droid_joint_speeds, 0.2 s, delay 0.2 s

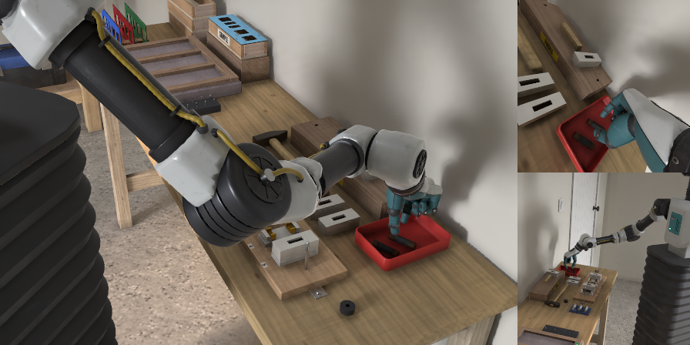R joints 0 45 76 43 -43 4, 422 -565 853, 0 0 -100, 97 -22 0, 13, tips 15 27 124, 15 67 126, 6 44 72, -10 40 66, -21 39 59. Torso joints 462. Base. Camera -444 -652 1504, 77 32 -55, 40 -92 1

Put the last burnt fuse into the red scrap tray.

[-0.20, -0.04, 0.51, 0.17, -0.04, -0.43, 0.86, 0.000, 0.000, 0.000, 0.000, 0.000, 0.000, 0.000, 0.000, 0.000, 0.000, 0.000, 0.000, 0.000, 0.000, 0.000, 0.000, 0.000, 0.000, 0.00]
